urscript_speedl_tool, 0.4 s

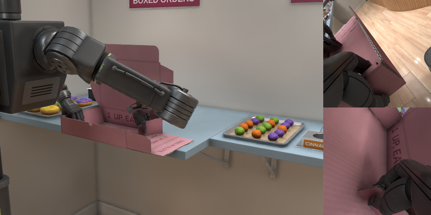R -71 386 1323, 22 97 14, -51 -1 86, 0, tips 11 31 104, 18 40 105, 2 41 103, -11 40 102, -24 40 91. L -362 396 1398, -2 100 2, -82 -3 57, 26, tips 13 -23 104, 17 -61 106, 3 -61 105, -10 -63 102, -23 -57 92. Base. Camera 1262, 0 22 98, 100 0 0

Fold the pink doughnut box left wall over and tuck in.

speedl(in_tool([-0.001, -0.002, 0.001, 0.00, 0.00, 0.00]), a=5) # right
rq_move(255) # right
set_thumb([0.000, 0.000, 0.000]) # right
set_index([0.000, 0.000, 0.000]) # right
set_middle([0.000, 0.000, 0.000]) # right
set_ring([0.000, 0.000, 0.000]) # right
set_little([0.000, 0.000, 0.000]) # right
speedl(in_tool([0.001, 0.010, -0.001, 0.06, 0.00, 0.00]), a=5) # left
rq_move(225) # left
set_thumb([0.001, -0.012, -0.007]) # left
set_index([-0.001, 0.009, -0.004]) # left
set_middle([-0.001, 0.009, -0.004]) # left
set_ring([0.000, 0.007, 0.001]) # left
set_little([0.000, 0.003, -0.002]) # left
set_base([0.000, 0.000, 0.000])
